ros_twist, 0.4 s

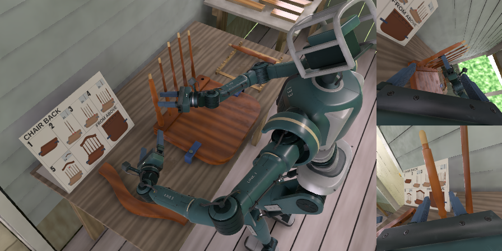R 589 168 943, 89 45 -11, 45 -89 -5, 46. L 491 371 946, 55 -83 -8, -44 -37 82, 110. Base. Camera -8 919 1951, 33 -53 -78, -84 -54 1

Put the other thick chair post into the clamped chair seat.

right_twist: {linear: {x: -0.080, y: -0.202, z: -0.003}, angular: {x: -0.09, y: 0.38, z: -0.10}}
right_gripper: {position: 0.046}
left_twist: {linear: {x: 0.000, y: 0.000, z: 0.000}, angular: {x: 0.00, y: 0.00, z: 0.00}}
left_gripper: {position: 0.110}
cmd_vel: {linear: {x: 0.000, y: 0.000}, angular: {z: 0.000}}
